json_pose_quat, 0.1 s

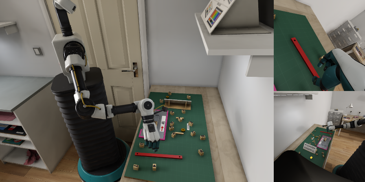R 314 -624 68, -10 0 -99, -2 -100 0, 17, tips 15 24 124, 15 70 125, 6 43 74, -10 40 66, -22 39 59. Base. Camera 118 -1195 789, 20 83 -52, 96 -28 -9
{"arm": {"position": [0.314, -0.624, 0.068], "rotation": [0.001, 0.999, -0.012, -0.052], "gripper": 0.017, "thumb": [0.015, 0.024, 0.124], "index": [0.015, 0.070, 0.125], "middle": [0.006, 0.043, 0.074], "ring": [-0.010, 0.040, 0.066], "little": [-0.022, 0.039, 0.059]}, "base": [0.000, 0.000, 0.000]}

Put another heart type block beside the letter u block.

{"arm": {"position": [0.288, -0.681, 0.069], "rotation": [-0.001, 0.988, -0.157, -0.015], "gripper": 0.018, "thumb": [0.014, 0.023, 0.124], "index": [0.015, 0.069, 0.125], "ring": [-0.010, 0.040, 0.065], "little": [-0.021, 0.039, 0.059]}}
